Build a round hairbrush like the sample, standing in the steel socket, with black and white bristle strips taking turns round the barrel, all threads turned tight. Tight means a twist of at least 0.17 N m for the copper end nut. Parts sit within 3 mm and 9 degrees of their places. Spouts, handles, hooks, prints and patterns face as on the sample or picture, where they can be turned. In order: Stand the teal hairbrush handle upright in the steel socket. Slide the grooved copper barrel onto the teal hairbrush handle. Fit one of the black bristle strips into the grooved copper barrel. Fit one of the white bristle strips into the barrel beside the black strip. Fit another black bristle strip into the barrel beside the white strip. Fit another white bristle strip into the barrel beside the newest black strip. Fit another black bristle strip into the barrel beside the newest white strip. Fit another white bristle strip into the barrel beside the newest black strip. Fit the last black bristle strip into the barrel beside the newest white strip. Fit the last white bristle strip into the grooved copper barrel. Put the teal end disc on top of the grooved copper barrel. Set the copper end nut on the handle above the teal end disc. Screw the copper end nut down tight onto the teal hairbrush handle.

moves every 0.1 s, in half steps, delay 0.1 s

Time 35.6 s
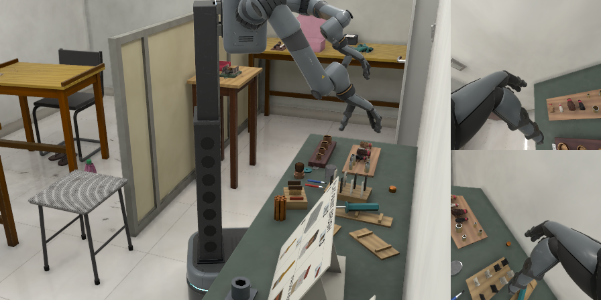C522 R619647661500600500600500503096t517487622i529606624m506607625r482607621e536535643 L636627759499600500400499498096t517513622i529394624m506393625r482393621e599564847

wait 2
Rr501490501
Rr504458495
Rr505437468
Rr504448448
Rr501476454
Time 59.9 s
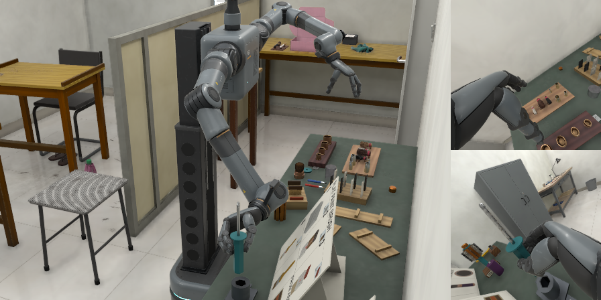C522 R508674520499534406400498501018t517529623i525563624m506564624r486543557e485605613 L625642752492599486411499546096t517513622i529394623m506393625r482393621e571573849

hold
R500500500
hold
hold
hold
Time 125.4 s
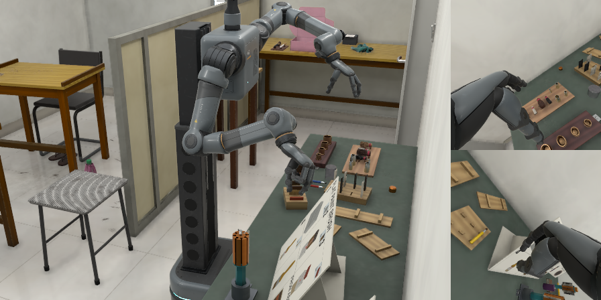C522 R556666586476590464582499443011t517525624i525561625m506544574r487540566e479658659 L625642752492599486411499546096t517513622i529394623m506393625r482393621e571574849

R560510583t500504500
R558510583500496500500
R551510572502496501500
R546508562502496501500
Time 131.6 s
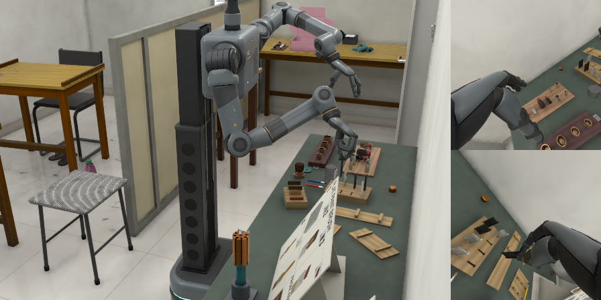C522 R602668645480591464586499450000t523540624i524555623m506544575r487540567e510662664 L625642752492599486411499546096t517513622i529394623m506393625r482393621e571573849

R446476417501514498500
R447476413501516498500
R447474413502518499500
R447474415502518501500e477492474
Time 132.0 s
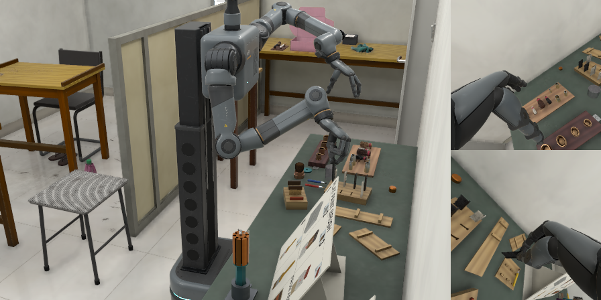C522 R590663627478592468580499439000t523540624i524555623m506544575r487540567e503661660 L625642752492599486411499546096t517513622i529394623m506393625r482393621e571573849

R447474415500518500500e479492473
R447472415500518500500
R450472418500518500500
R458476431500516500500
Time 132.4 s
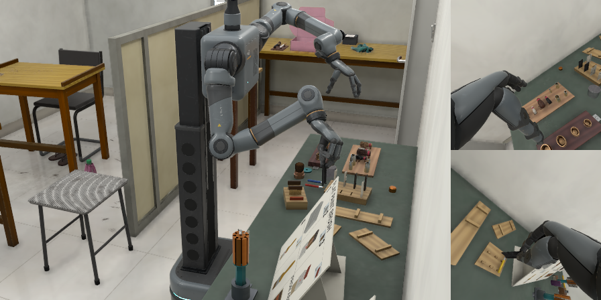C522 R578657608474593473570499429000t523540624i524555623m506544575r487540567e500659654 L625642752492599486411499546096t517513622i529394623m506393625r482393621e571574849

R466480441499512502500
R464480441499514502500
R459478435500516500500
R453474427500516500500
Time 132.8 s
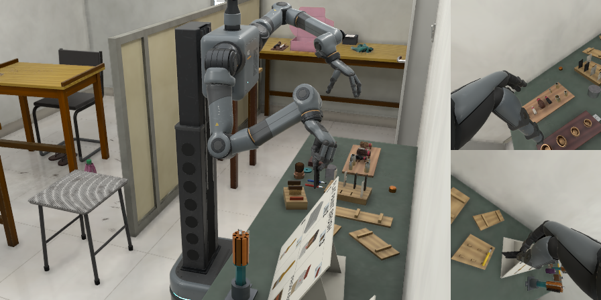C522 R569652594470593476562500422000t523540624i524555623m506544575r487540567e500658651 L625642752492599486411499546096t517513622i529394623m506393625r482393621e571574849

R447472419499518502500
R446472417499520502500
R447470415499520502500e500476460
R447470415501518502500e498472460
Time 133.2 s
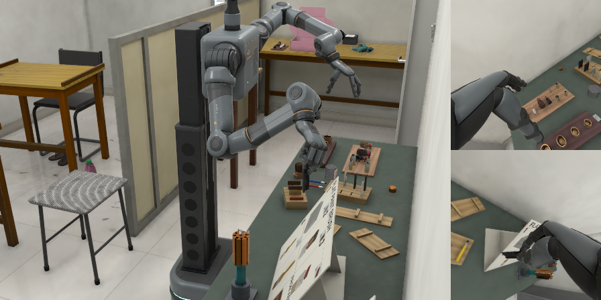C522 R557646576466592481550501414000t523540624i524555623m506544575r487540567e500653643 L625642752492599486411499546096t517513622i529394623m506393625r482393621e571574849

R446472417499518502500e499472462
R443474418499518502500
R443474418499518502500
R444474416500518500500
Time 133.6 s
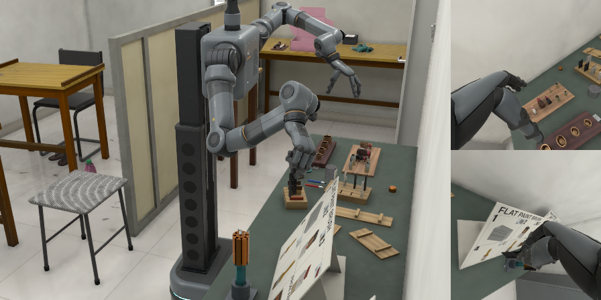C522 R545640558463592487538502407000t523540624i524555623m506544575r487540567e500647635 L625642752492599486411499546096t517513622i529394623m506393625r482393621e571574849

R442476415499518502500
R442476417498518501500
R442478417498518501500
R442482417498520501500
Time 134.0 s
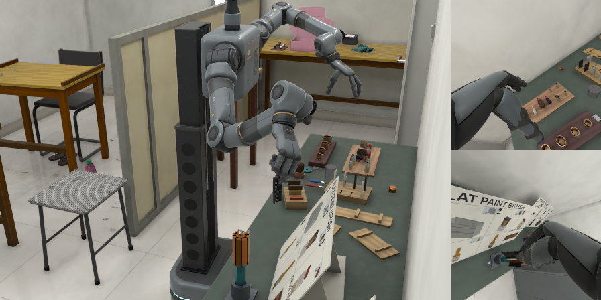C522 R532635540461592493524503403000t523540624i524555623m506544575r487540567e501638626 L625642752492599486411499546096t517513622i529394623m506393625r482393621e571573849

R440486417498520501500
R442494424498518501500
R447502434498518501500
R463518455498514501500
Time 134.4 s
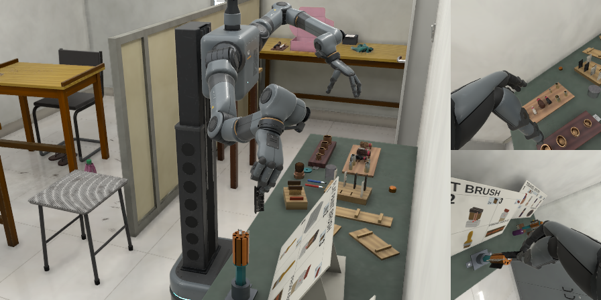C522 R519633523460591499509503400000t523540624i524555623m506544575r487540567e502628619 L625642752492599486411499546096t517513622i529394623m506393625r482393621e571573849

R480532475498510501500
R493536489
R499530498
R499518502
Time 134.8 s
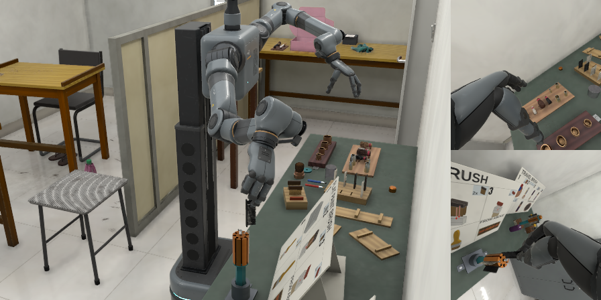C522 R516640520459591500505502400000t523540624i524555623m506544575r487540567e501628620 L625642752492599486411499546096t517513622i529394623m506393625r482393621e571573849

hold
hold
hold
hold
R502504501499504502500
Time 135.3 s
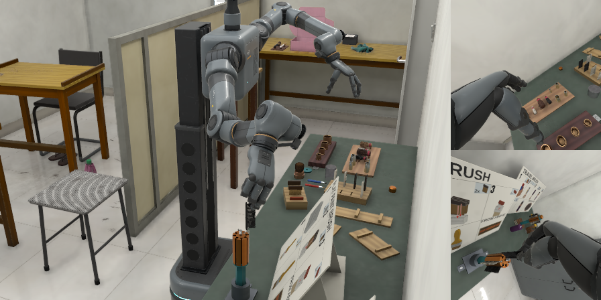C522 R516641520459591499505502400000t523540624i524555623m506544575r487540567e501629620 L625642752492599486411499546096t517513622i529394623m506393625r482393621e571573849

R502508499499508504500
R502510499498510506500
R502512499499510504500
R502514501499506502500
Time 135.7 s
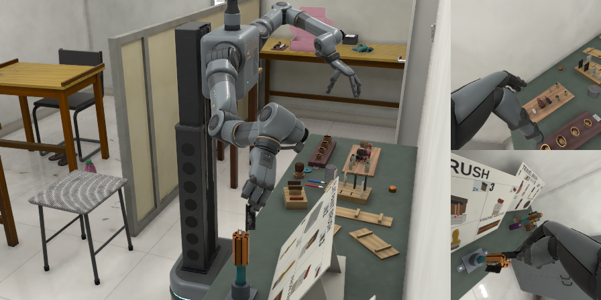C522 R516643520456590501499501400000t523540624i524555623m506544575r487540567e503629620 L625642752492599486411499546096t517513622i529394623m506393625r482393621e571574849

R500512500
R500510500
R500510500
hold
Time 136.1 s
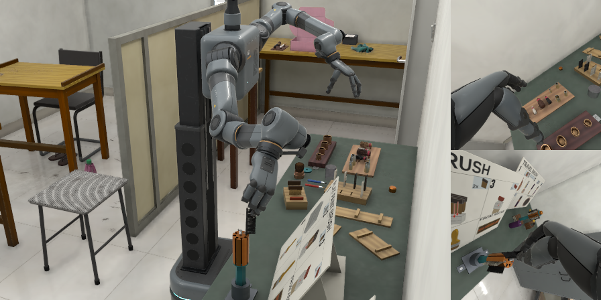C522 R516645520456590502497501400000t523540624i524555623m506544575r487540567e503629620 L625642752492599486411499546096t517513622i529394623m506393625r482393621e571573849

hold
hold
hold
hold
R499508502500496500500
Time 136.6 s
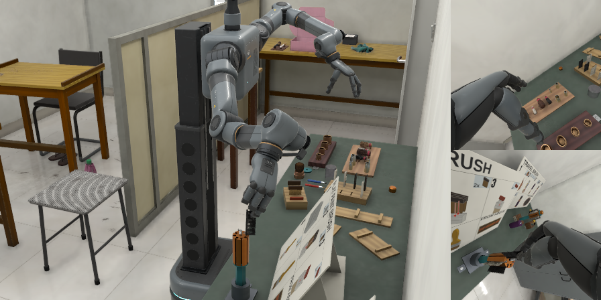C522 R516646520456590502497501400000t523540624i524555623m506544575r487540567e503629620 L625642752492599486411499546096t517513622i529394623m506393625r482393621e571573849

R501516502500492500500
R501518504500484500500
R498516506500478500500e469518512
R498514508500476500500
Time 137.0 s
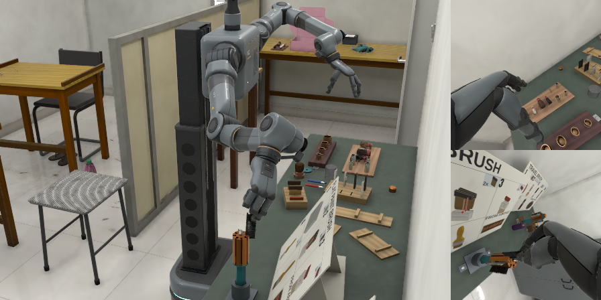C522 R517650520456590497509501400000t523540624i524555623m506544575r487540567e499633622 L625642752492599486411499546096t517513622i529394623m506393625r482393621e571573849

R498514508500476500500
R498514506500476500500
R498512506500478500500
R498512506500480500500
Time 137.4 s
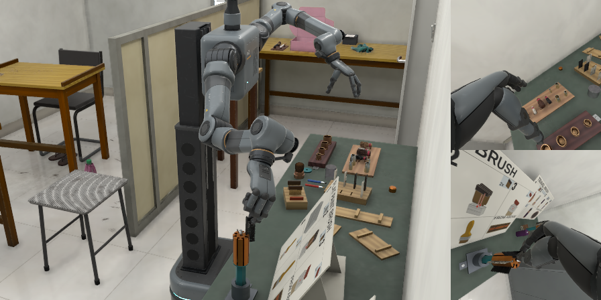C522 R516652521457590489526501404000t523540624i524555623m506544575r487540567e493637626 L625642752492599486411499546096t517513622i529394623m506393625r482393621e571573849

R496512505500480500500
R496512505500478500500
R496514505500476500500
R496512505500478500500
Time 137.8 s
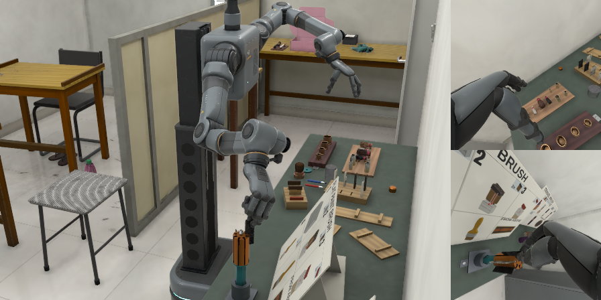C522 R516655522459589483540501408000t523540624i524555623m506544575r487540567e490639628 L625642752492599486411499546096t517513622i529394623m506393625r482393621e571573849

R496510505501480498500
R496510505501480498500
R496512505500478500500
R494514505500476500500
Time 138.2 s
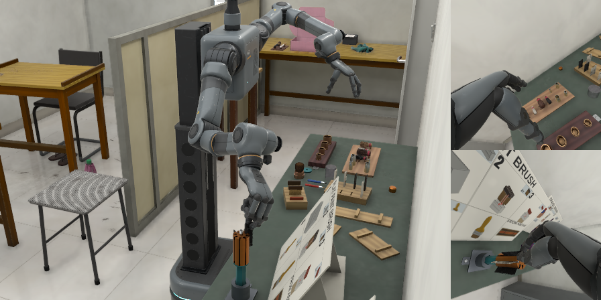C522 R515657523463590476555501416000t523540624i524555623m506544575r487540567e485640630 L625642752492599486411499546096t517513622i529394623m506393625r482393621e571573849

R494514505500476500500
R494514505500476500500
R494516506500476500500
R496516505500482500500
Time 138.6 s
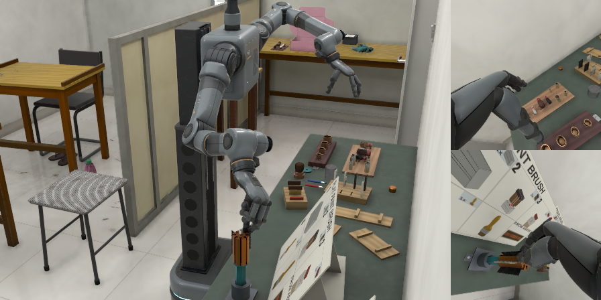C522 R514661524468590469571501429000t523540624i524555623m506544575r487540567e479641633 L625642752492599486411499546096t517513622i529394623m506393625r482393621e571573849

R498518501500490500500
R498512499
hold
hold
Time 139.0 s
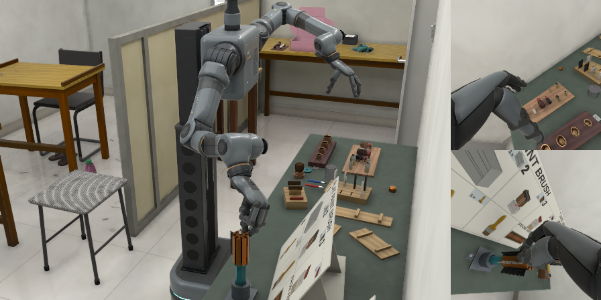C522 R514664524470590468574501433000t523540624i524555623m506544575r487540567e478642634 L625642752492599486411499546096t517513622i529394623m506393625r482393621e571573849

hold
Rt501496500i500502500
Rt501497500
Rt502498499i500502500
Rt500498500i500502500
Rt499500500i500502500
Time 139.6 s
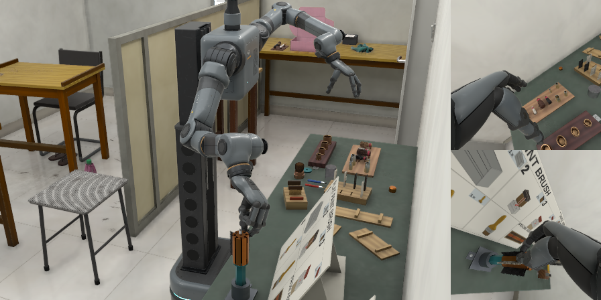C522 R514664524470590468574501433000t524537624i524557623m506544575r487540567e478642634 L625642752492599486411499546096t517513622i529394623m506393625r482393621e571573849

hold
Rt499499500i500500501
Ri500498500
hold
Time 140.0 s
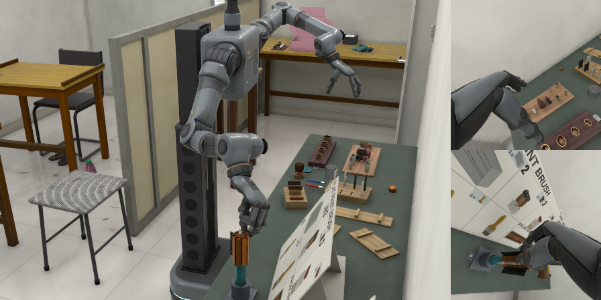C522 R514664524470590468574501433000t523537624i525559623m506544575r487540567e478642634 L625642752492599486411499546096t517513622i529394623m506393625r482393621e571573849

Ri500499500
hold
hold
hold
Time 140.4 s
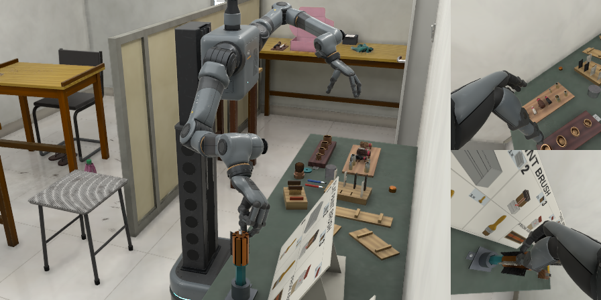C522 R514664524470590468574501433000t523536624i524557623m506544575r487540567e478642634 L625642752492599486411499546096t517513622i529394623m506393625r482393621e571573849

R501494502
R503486503
R505474506
R504468507t500499500
